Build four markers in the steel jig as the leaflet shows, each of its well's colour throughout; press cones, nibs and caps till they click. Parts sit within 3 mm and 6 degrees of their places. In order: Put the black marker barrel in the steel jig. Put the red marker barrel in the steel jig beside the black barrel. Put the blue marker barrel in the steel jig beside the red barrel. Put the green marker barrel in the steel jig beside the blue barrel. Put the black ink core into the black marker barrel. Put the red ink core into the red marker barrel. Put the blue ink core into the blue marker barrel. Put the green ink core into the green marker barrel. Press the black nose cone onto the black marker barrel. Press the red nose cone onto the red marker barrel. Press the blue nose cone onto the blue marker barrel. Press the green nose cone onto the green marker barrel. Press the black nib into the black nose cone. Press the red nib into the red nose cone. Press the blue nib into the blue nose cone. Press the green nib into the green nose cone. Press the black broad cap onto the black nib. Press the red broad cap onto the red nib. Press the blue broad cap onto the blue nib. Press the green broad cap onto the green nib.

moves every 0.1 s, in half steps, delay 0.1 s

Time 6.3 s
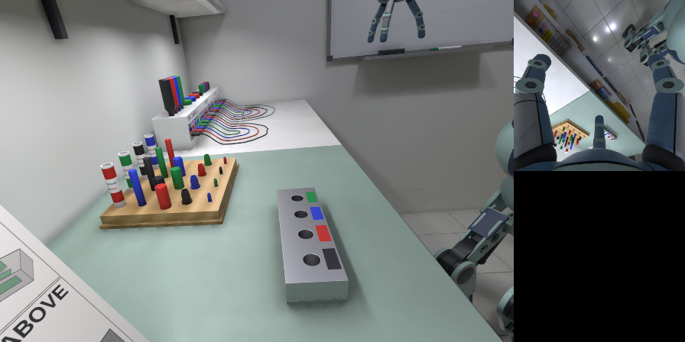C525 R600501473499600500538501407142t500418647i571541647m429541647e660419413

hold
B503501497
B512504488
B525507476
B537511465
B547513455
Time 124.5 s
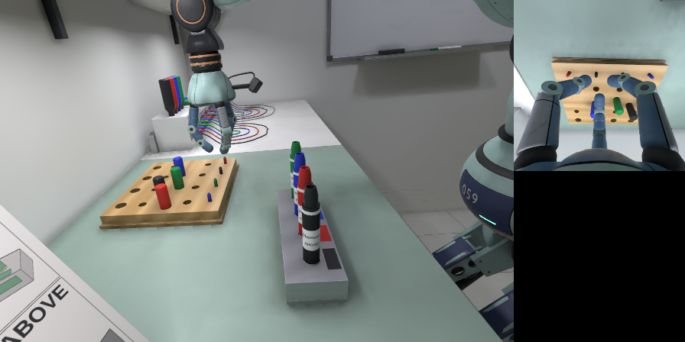C525 R475546389500600500448500415028t500478647i519511646m481511647e557452381

R495508503500500500500
R499502498
hold
hold
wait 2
R500524500t500506500i496498500m504497500
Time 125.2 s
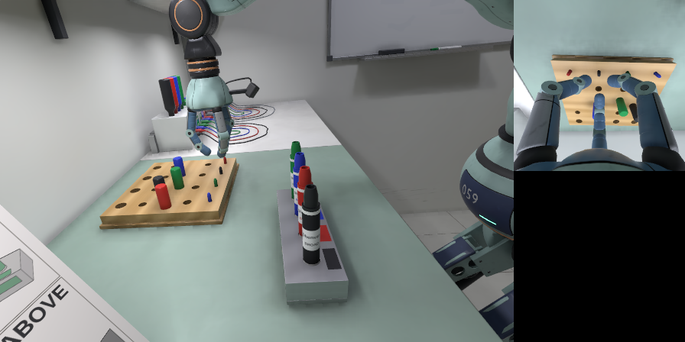C525 R474548390500600500448500415028t500478647i519511646m481511647e555455381

R501546502
R501548502t500506500i496498500m504497500
R500536500t500506500i496497500m505497500
R502522499t500505500i496497500m505497500
Rt500506500i496497500m505497500
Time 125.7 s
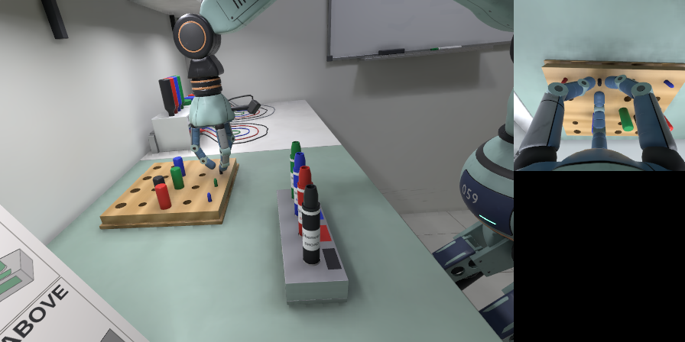C525 R474557390500600500448500415017t500485647i515509647m486508647e553459382

R500500500t500506500i496498500m505497500
Rt500506500i496498500m505497500
Rt500505500i496498500m505497500
Rt500501499i495497500m501500499
Rt500503498i498499499m504498498
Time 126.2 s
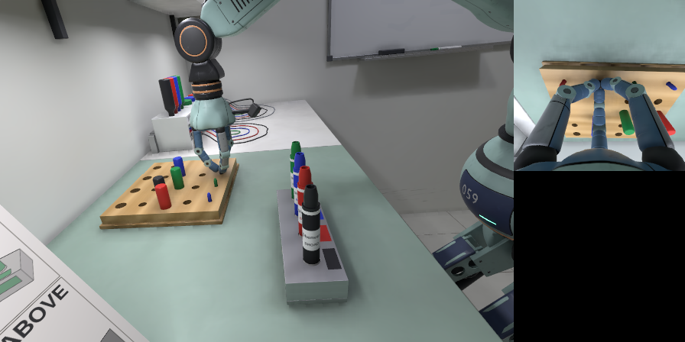C525 R474558390500600500448500415003t500492648i510506647m491505648e553459382

R500498500t500507496i495497496m508495495
R500478500t500509496i493496495m511494494
R502458495i492496495
R513452472
R527458447
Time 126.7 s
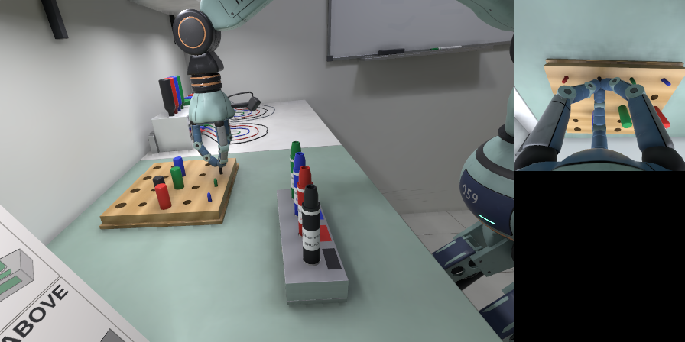C525 R474553390500600500448500415001t500494647i509505646m492505647e554457381

R535460430
R540462418
R543464415
R542464417
R540464418t500508496i490494494m511493493
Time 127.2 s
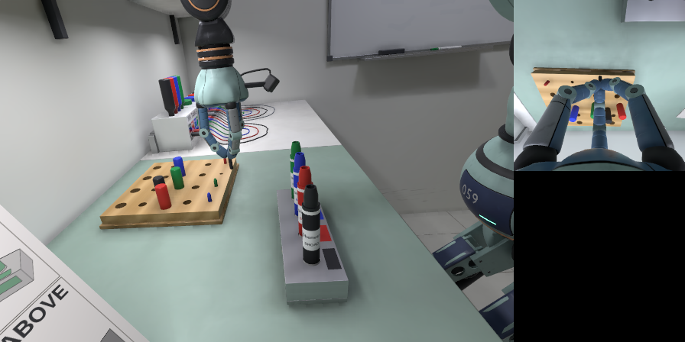C525 R483543373500600500448500415001t500494647i509505646m492505647e563444373

R541464415i489494494m512492493
R541464415i490494494m511493493
R541464415t500507496i492495495m510494494
R542464417500500500500t500506497i492496496m509494495
R541464415t500507496i491495495m511494494
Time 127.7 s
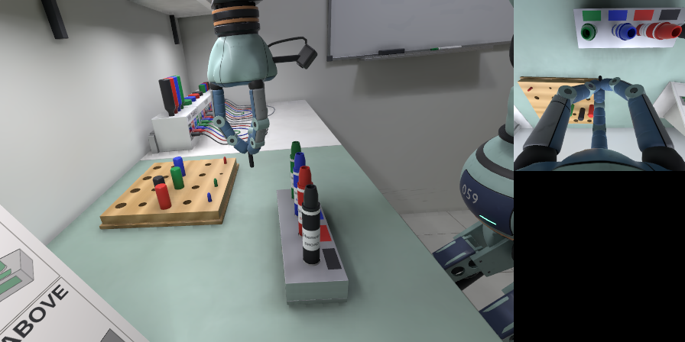C525 R495532347500600500447500415001t500494647i509505646m492504647e573436365

R543464415t500506497i492496496m509494495
R541464415
R541466420t500507497i491495495m511494494
R537470426
R529480441499500498500i492496496m510494495
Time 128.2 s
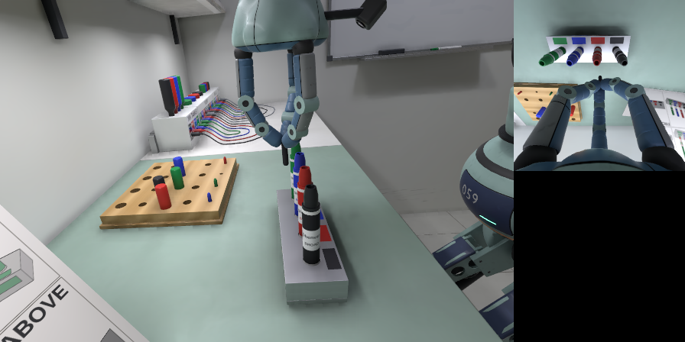C525 R507523324499600500447500415001t500494647i509505646m492504647e581431359

R518492460
R508500480
R502504495
R500504500
hold
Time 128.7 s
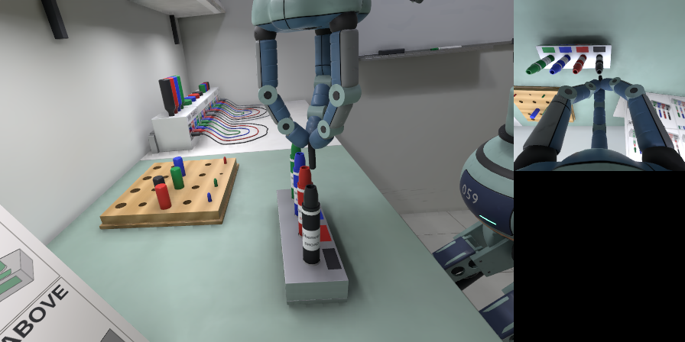C525 R511520315500600500447500415001t500494647i509505647m492505648e583431356

hold
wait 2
R499516503
R498528505498500501500
R497524504
R498516501
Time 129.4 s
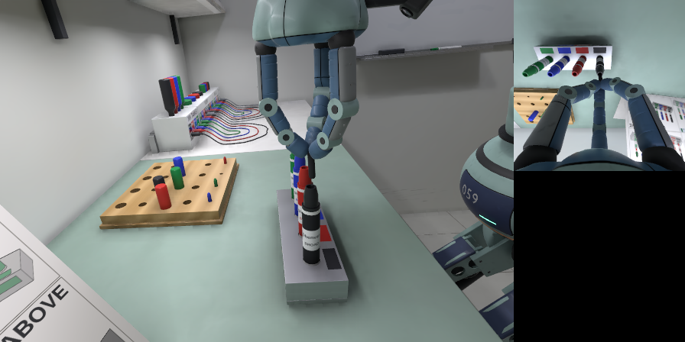C525 R511523315500600500447500415001t500494647i509505647m492505648e582431356

R500516500
R500516500
R500518500
R500522500
R500524500
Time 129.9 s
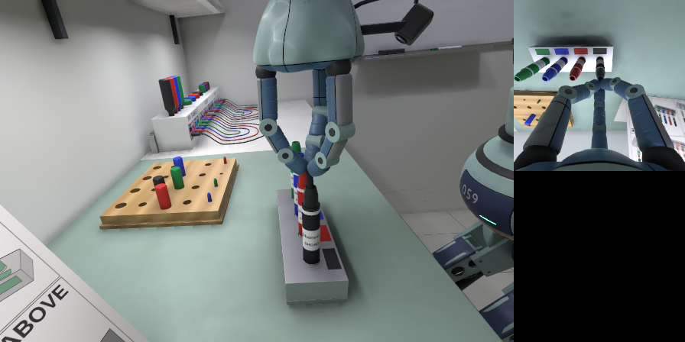C525 R511528316500600499447499415001t500494647i509505647m492505648e581432356

R500524500
R500520500
R503522501i490495495m511494493
Rt500507496i489495494m512493492
Rt500509495i489493494m513493492
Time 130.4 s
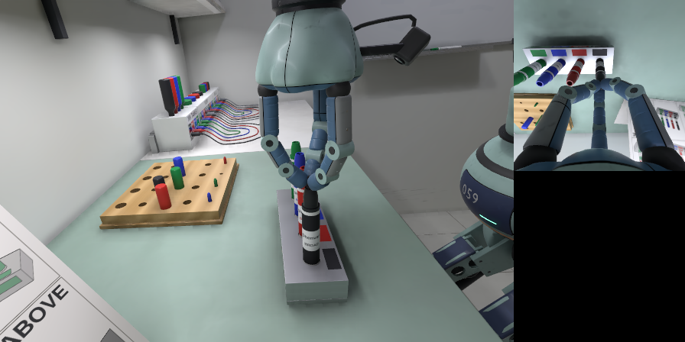C525 R511532316499600499447499415000t500494647i509505646m492504647e580433355

R500510500
R500500500
hold
hold
R500502500
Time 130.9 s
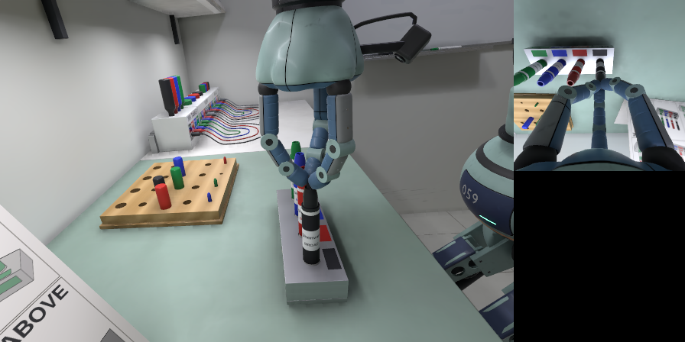C525 R511531316499600499447499415000t500495646i509505646m492504647e580433355

hold
Rt500507497i491495496m509494495
Rt500502499i497498499m503498499
R500500500t500499500i501501500m499501500
Rt500497500i503502500m498502500
Rt500495499i504503499m496502499
R501500497t500487499i510506499m491505499
R501492497t500489500i507504500m493504500
R499468503t500494500i503501500
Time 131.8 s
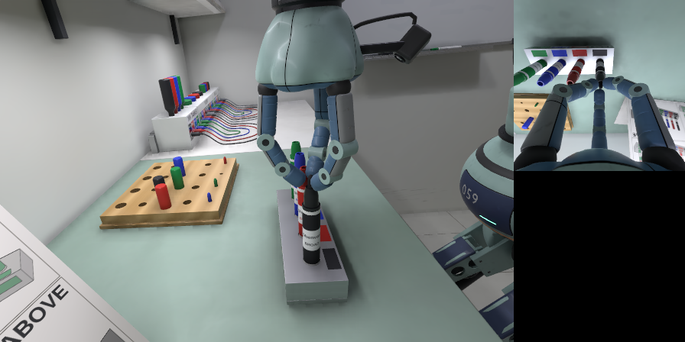C525 R511531316500600499447499415009t500490646i512507646m489506647e580433355

R494448516m499501500
R482458549i498499500
R467484578
R461508593
R461522597
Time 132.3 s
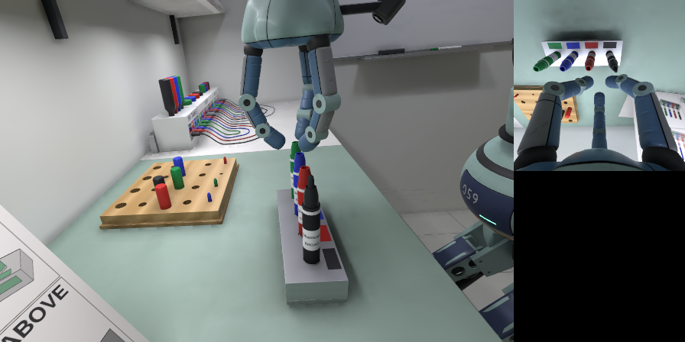C525 R507523325500600499447499415022t500481646i516509646m484510646e582431360

R461530597
R461530597
R461528597
R462528596
R461528597
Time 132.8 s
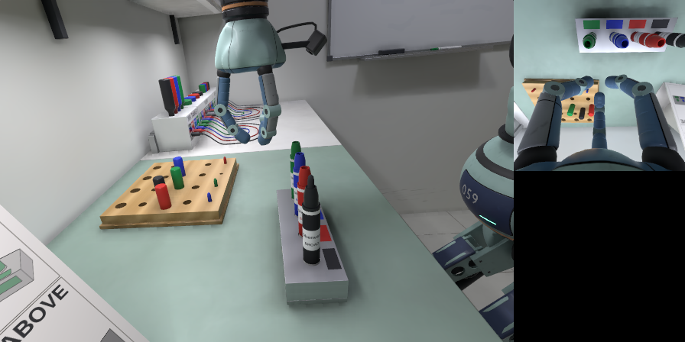C525 R497530352500600499447499415022t500481646i516509646m484510646e575434367

R461530597
R461530597
R461530597
R462528594
R462528594503500501500
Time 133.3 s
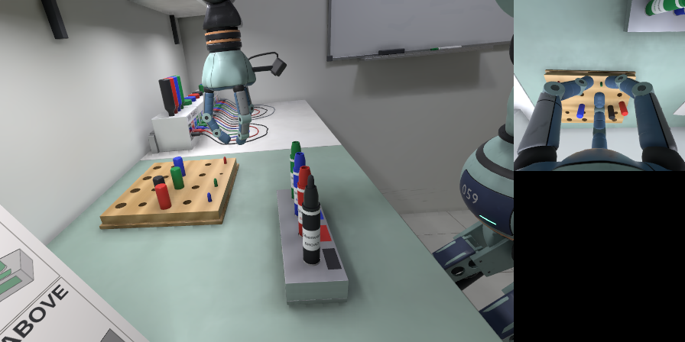C525 R486538379500600499448499415022t500481646i516509646m484510646e566442377

R463528594
R465528588
R473526567
R481524543
R492514520
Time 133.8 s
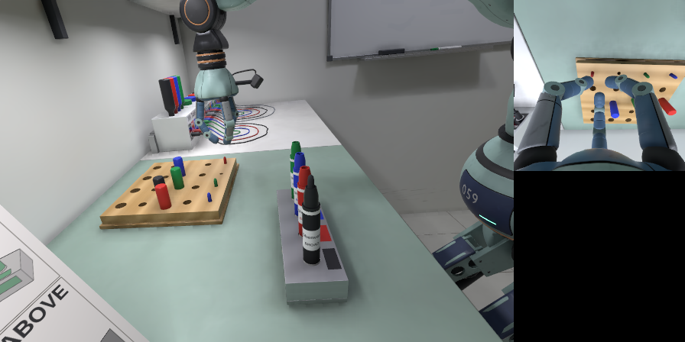C525 R476546403500600500448500415022t500481646i516509646m484510646e556454387

R498508505
hold
hold
hold
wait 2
R499524498t500504500i497498500m504498500
